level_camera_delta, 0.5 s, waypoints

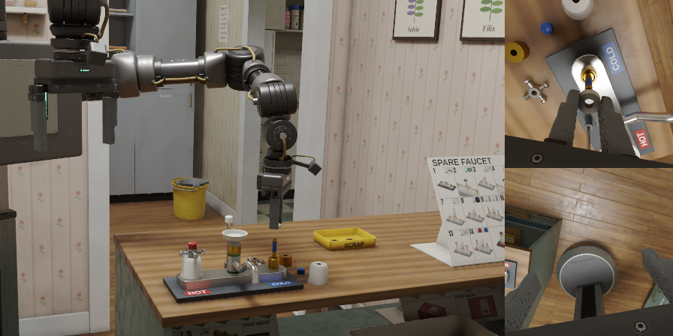R -264 153 970, 0 100 0, -65 0 -76, 110. L 70 403 1436, 1 100 0, -26 0 -97, 22. Base. Camera 550, 1 19 98, 100 -4 0

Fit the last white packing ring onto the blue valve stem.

R500500499 L499522501500500500492 B500500500
